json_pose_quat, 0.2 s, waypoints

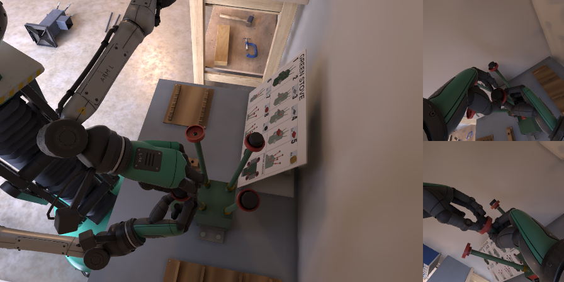R 494 113 346, -9 98 18, 99 7 9, 0, tips 16 48 122, 23 53 125, 5 43 121, -10 43 56, -22 42 51. L 495 87 400, 12 18 -98, -86 -47 -19, 31, tips 16 -24 125, 24 -70 126, 6 -70 125, -10 -40 62, -22 -40 57. Base. Camera 633 -29 883, -26 42 -87, 84 55 2
{"right": {"position": [0.494, 0.113, 0.346], "rotation": [0.544, -0.409, -0.491, -0.544], "gripper": 0.000, "thumb": [0.016, 0.048, 0.122], "index": [0.023, 0.053, 0.125], "middle": [0.005, 0.043, 0.121], "ring": [-0.010, 0.043, 0.056], "little": [-0.022, 0.042, 0.051]}, "left": {"position": [0.495, 0.087, 0.400], "rotation": [0.109, -0.858, 0.502, -0.005], "gripper": 0.031, "thumb": [0.016, -0.024, 0.125], "index": [0.024, -0.070, 0.126], "middle": [0.006, -0.070, 0.125], "ring": [-0.010, -0.040, 0.062], "little": [-0.022, -0.040, 0.057]}, "base": [0.000, 0.000, 0.000]}

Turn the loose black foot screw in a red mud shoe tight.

{"right": {"position": [0.499, 0.092, 0.339], "rotation": [0.542, -0.417, -0.485, -0.546], "thumb": [0.021, 0.081, 0.100], "index": [0.018, 0.032, 0.114], "middle": [0.004, 0.031, 0.113], "ring": [-0.010, 0.044, 0.055], "little": [-0.021, 0.041, 0.052]}, "left": {"position": [0.493, 0.082, 0.397], "rotation": [0.122, -0.910, 0.396, -0.004], "thumb": [0.015, -0.024, 0.125], "middle": [0.006, -0.069, 0.125], "ring": [-0.010, -0.040, 0.063], "little": [-0.022, -0.039, 0.059]}}
